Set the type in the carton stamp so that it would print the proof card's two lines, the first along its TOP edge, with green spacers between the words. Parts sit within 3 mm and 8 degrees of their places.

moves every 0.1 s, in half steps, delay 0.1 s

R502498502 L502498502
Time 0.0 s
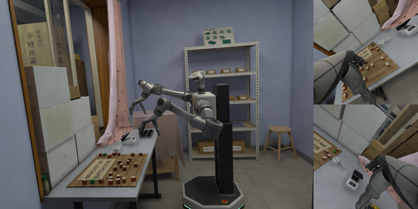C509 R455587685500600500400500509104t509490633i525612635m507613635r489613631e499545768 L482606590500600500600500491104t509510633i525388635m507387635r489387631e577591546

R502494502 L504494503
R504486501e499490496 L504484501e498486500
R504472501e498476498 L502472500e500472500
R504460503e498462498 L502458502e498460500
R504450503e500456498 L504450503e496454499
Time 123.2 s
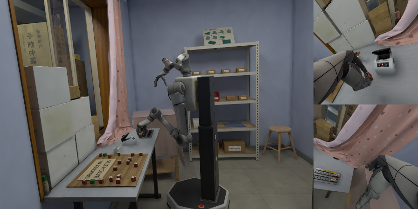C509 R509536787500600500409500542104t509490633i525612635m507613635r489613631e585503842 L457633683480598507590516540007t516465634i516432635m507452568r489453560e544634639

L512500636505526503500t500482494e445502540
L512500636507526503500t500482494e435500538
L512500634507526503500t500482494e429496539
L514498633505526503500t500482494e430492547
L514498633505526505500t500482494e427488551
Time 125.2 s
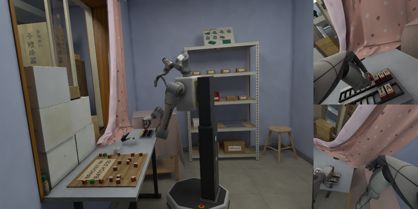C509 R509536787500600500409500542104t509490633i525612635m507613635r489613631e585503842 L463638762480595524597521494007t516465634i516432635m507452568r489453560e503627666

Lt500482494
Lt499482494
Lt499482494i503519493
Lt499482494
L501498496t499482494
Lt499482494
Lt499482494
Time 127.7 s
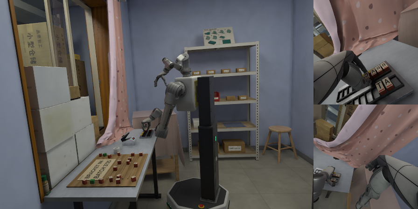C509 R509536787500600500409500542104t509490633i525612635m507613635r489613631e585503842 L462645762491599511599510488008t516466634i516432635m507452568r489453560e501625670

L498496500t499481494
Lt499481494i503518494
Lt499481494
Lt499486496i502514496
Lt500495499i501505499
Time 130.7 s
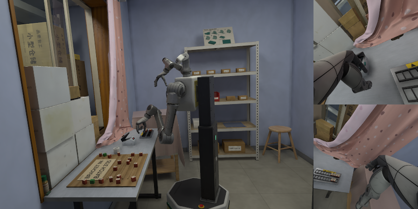C509 R509536787500600500409500542104t509490633i525612635m507613635r489613631e585503842 L455635701499600502597501523016t515472634i516426635m507453580r489457571e514633638

L484500363498476500500e550502438
L486500363498478500500e562504454
L486500363498478500500e561502461
L486502365498476500500e550496456
L484502363496476501500e548496467
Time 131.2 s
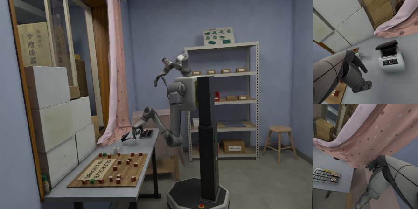C509 R509536787500600500409500542104t509490633i525612635m507613635r489613631e585503842 L451635664499600502590500543016t515472634i516426635m507453580r489457571e529633624

L484500363496478501500e539494466
L486500363498478500500e528490453
L486500363498476500500e518486445
L486500363498476500500e514484443
L486500363498478500500e512482446
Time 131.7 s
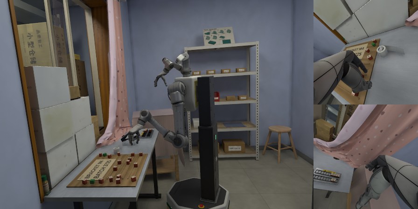C509 R509536787500600500409500542104t509490633i525612635m507613635r489613631e585503842 L447635632500600501581500559016t515472634i516426635m507453580r489457571e535631615

L486500363498478500500e509482450
L486500363496476501500e505480453
L484498363496476503500e499480454
L484498361498478502500e495480454
L486500361498478500500e490480457
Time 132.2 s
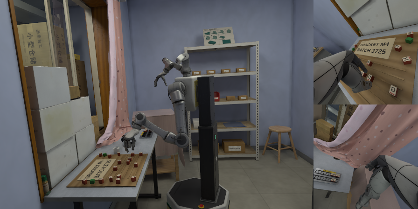C509 R508536787500600500409500542104t509490633i525612635m507613635r489613631e585503842 L443635596500600500567500574016t515472634i516426635m507453580r489457571e537626602

L486500363498476500500e486478460
L486498363498476500500e482476460
L486498363498476500500e478474459
L486502367498478500500e474474461
L487504371498478500500e472474464
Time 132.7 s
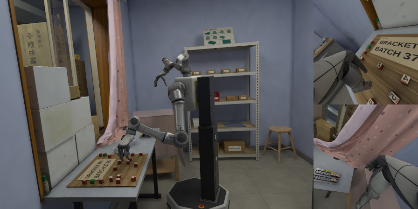C509 R508536787500600500409500542104t509490633i525612635m507613635r489613631e585503842 L439635560500600501551499586016t515472634i516426635m507453580r489457571e533619590

L490508388498480502500
L493514410496484503500
L497518438496490501500
L499518466498494500500
L502516486
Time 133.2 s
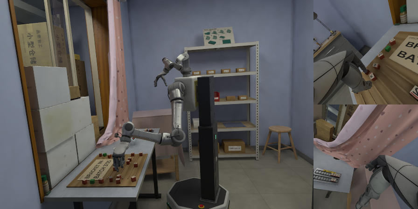C509 R508536786500600500409500542104t509490633i525612635m507613635r489613631e585503842 L437638533501600501537499593016t515472634i516426635m507453580r489457571e526614583

L501512496
L502506500
L502502500
hold
hold
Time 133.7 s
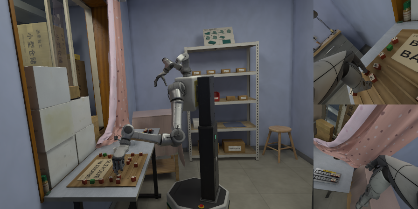C509 R508536787500600500409500542104t509490633i525612635m507613635r489613631e585503842 L436641531500600500536499593016t515472634i516426635m507453580r489457571e526614584

hold
hold
hold
L502498502
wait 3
L496506503498498500500
L491516505
L492522503
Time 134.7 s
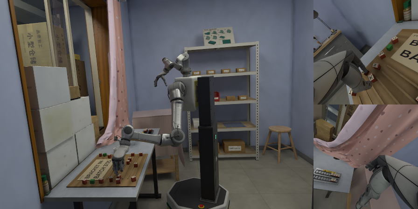C509 R508536787500600500409500542104t509490633i525612635m507613635r489613631e585503842 L435643532500600500535500594016t515472634i516426635m507453580r489457571e525615585

L498524500
L502518500
L502512502
L502504502
hold
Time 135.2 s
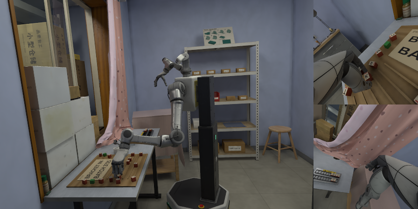C509 R508536787500600500409500542104t509490633i525612635m507613635r489613631e585503842 L435648532500600499535500594016t515472634i516426635m507453580r489457571e525616586

hold
Lt501497500i500503500
Lt501496500i500505500
Lt501496500
Lt501496500i500505500
Li500505500
Lt500498499i500503499
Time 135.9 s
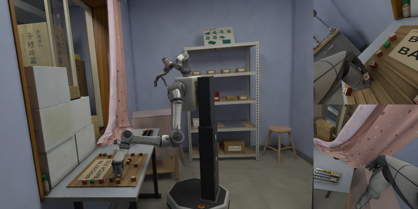C509 R508536787500600500409500542104t509490633i525612635m507613635r489613631e585503842 L435648532500600499535500594010t515468634i517431636m507453580r489457571e525616586

Lt501491498i502510497m500500498r500500498
Lt502483495i503516494m500500496r500500497
L502494500t502480494i503518494r500500497
L502488500t502480494i503519494m500500497r500500497
L502476500t502481494m500500497r500500497
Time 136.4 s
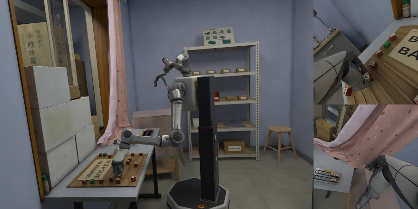C509 R508536787500600500409500542104t509490633i525612635m507613635r489613631e585503843 L435647532500600499535500594008t516467634i517433635m507453576r490457568e525616586

L502462502t501481494i502519493m500500497r500500497
L503454508500502500500t502481494m500500497r500500497e500490486
L505452519500510500500t502481494m500500497r500499497e508490483
L508456539502522498500t502480493m500500497r500499497
L509464563502536498500t502480493m500500497
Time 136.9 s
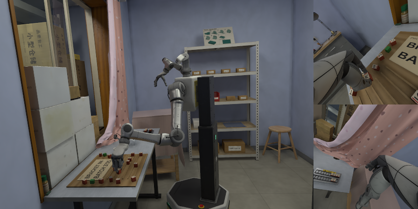C509 R508536787500600500409500542104t509490633i525612635m507613635r489613631e585503842 L435638534500600499538501593008t516467634i517433635m507453572r490456563e525614583

L513476587501550496500t502480493m500499497r500499498
L516488607501560496500t502481494
L517496617501566496500t502481494r499498499e555492492
L517500619501570494500t502481494m500499499
L518500621501570494500t502481494
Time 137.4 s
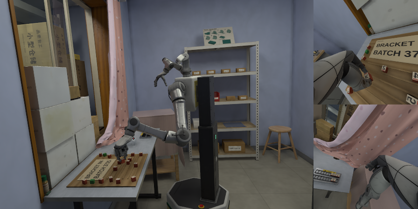C509 R508536787500600500409500542104t509490633i525612635m507613635r489613631e585503842 L438633558503600498576499565008t516467634i517433635m507452568r489454560e538614582

L516500621501568496500t502481494
L516500621501568496500t501481494
L518498623501570496500t501481494
L518500621499570496500t501481494
L518500621499570496500t501481494
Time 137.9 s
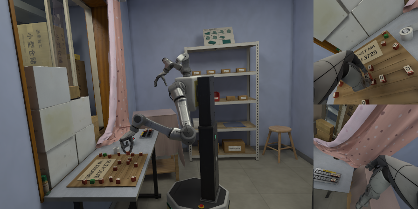C509 R508536787500600500409500542104t509490633i525612635m507613635r489613631e585503842 L442633590506600493600495507008t516467634i517433635m507451567r489453560e545609578

L518500623499570496500t501481494
L518498623497568496500t501481494
L518498623498568498500t501481494
L518500623498570498500t501481494
L518500621500570498500t501481494e423492497
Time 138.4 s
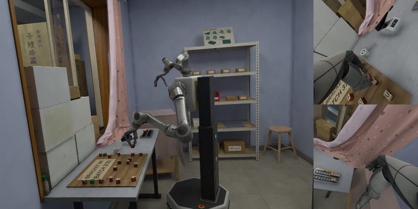C509 R508536787500600500409500542104t509490633i525612635m507613635r489613631e585503842 L446633623502599486584491447008t516467634i517433635m507451567r489453560e537604572

L518498621498570500500t501481494
L518498621498568500500t501481494
L518498621498570500500t501481494
L520498620498570500500t501481494e395504542
L519498618500568502500t501481494e397510558
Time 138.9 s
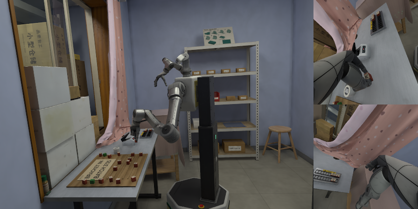C509 R508536787500600500409500542104t509490633i525612635m507613635r489613631e585503842 L450633655492598483535487407008t516467634i517433635m507451567r489453560e512602574

L518498621500568502500t501481494e395508568
L518498621498570502500t501481494e394508576
L517498619499570504500t501481494e398506590
L517498619501568504500t501481494e405504599
L519498618501568504500t501481494e413498608
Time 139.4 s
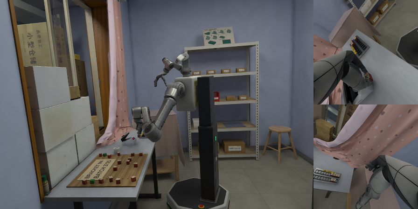C509 R508536787500600500409500542104t509490633i525612635m507613635r489613631e585503842 L454633691479597490467483407008t516467634i517433635m507451567r489453560e479605598

L520498620501570504500t501481494e418494615
L517498619503570504500t501481494e427488620
L515498617503568504500t501481494e435484625
L517498615503568504500t501481494e446478627
L517496617503568504500t501481494e455472632
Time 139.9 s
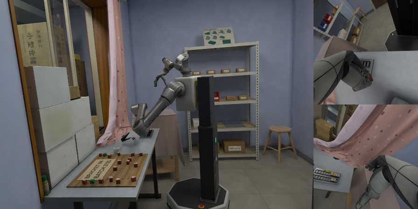C509 R508536787500600500409500542104t509490633i525612635m507613635r489613631e585503842 L457633720473596504422481440008t516467634i517433635m507451567r489453560e463603624

L517496613505566503500t501481494e465468631
L515498605505562503500t501481494e474466625
L513496589505554503500t501481494e485468607
L508496568505542503500t501481494
L506498544502526502500t501481494
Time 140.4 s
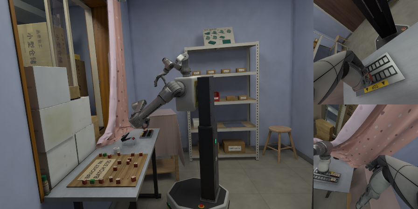C509 R508536787500600500409500542104t509490633i525612635m507613635r489613631e585503842 L461633750478595521402479494008t516467634i517433635m507451567r489453560e454594657

L505504519502514500500t501481493
L501508506t501481493
L500514500t501481494
L500514498t501481494
L502512498t501481494
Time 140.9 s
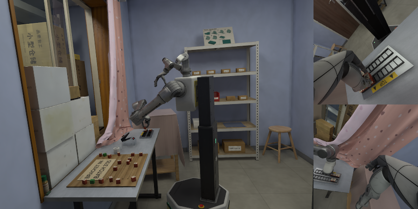C509 R509536787500600500409500542104t509490633i525612635m507613635r489613631e585503842 L462635757481595525403479507008t516467634i517433635m507451567r489453560e454592665

L502508498t501480494
L501504496t501480494
Lt501480494
Lt501480494
Lt501480494
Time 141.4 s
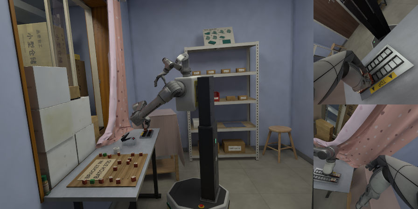C509 R509536787500600500409500542104t509490633i525612635m507613635r489613631e585503842 L462638757481595525403479506008t516467634i517433635m507451567r489453560e455593664

Lt501480494
Lt501480493
Lt501480493
Lt501480493
L499498496t501481494
Lt501481494
Lt501481494
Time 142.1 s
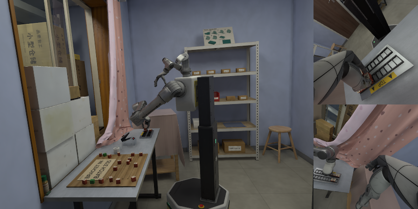C509 R509536787500600500409500542104t509490633i525612635m507613635r489613631e585503842 L462637757481595525403479506008t516467634i517433635m507451567r489453560e455593664

Lt501481494
Lt501481494
L502500498t501481494
L503510495498500500500t500481494
L503520495496500499500t500481493
L502520498t500481493
L500516500498500500500t500481494
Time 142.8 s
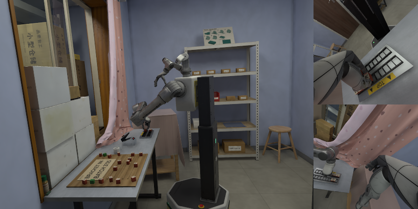C509 R509536787500600500409500542104t509490633i525612635m507613635r489613631e585503842 L462641756481596523402479507008t516467634i517433635m507451567r489453560e455594665

L500510500t500480494
L500506498t500481494
L503502493t500480494
L505500491t500480494
L505502495t500480494
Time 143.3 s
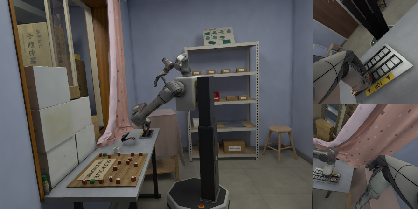C509 R509536787500600500409500542104t509490633i525612635m507613635r489613631e585503842 L462643756481596522402479507009t516467634i517433635m507451567r489453560e456595665

L502504498495500497500t500480494
L497506505486500488500t501480494
L493508509475500479500t501480493i503517494
L492508511468500474500t501479493
L492506511470500476500t501480493e500450581
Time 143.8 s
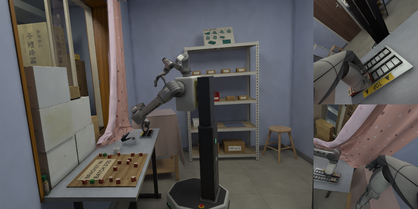C509 R509536787500600500409500542104t509490633i525612635m507613635r489613631e585503842 L462645757492599510401491509009t516467634i517434635m507451567r489453560e456592671

L497502505482500485500t501480494e495460551
Lt501480494
Lt501481494
Lt501480494
Lt500485496i502514496
